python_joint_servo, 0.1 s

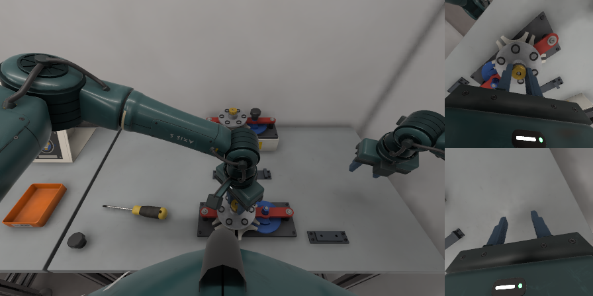R joints 60 74 -73 108 -118 72 60, 460 -398 118, 29 -13 -95, -38 -93 1, 50. L joints 93 5 -113 98 -91 67 -139, 369 -35 91, 1 0 -100, 78 62 1, 27. Torso joints 497. Base. Head 0 46. Camera 110 0 566, 70 0 -72, 0 -100 0
right.servo_j([1.046, 1.290, -1.273, 1.891, -2.058, 1.251, 1.048])
right.gripper.move(0.050)
left.servo_j([1.616, 0.095, -1.980, 1.719, -1.592, 1.166, -2.419])
left.gripper.move(0.027)
torso.move(0.497)
base.move(0.000, 0.000, 0.000)
head.move(0.001, 0.799)

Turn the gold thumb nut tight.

left.servo_j([1.616, 0.092, -1.979, 1.716, -1.592, 1.167, -2.419])
left.gripper.move(0.038)
head.move(0.003, 0.797)
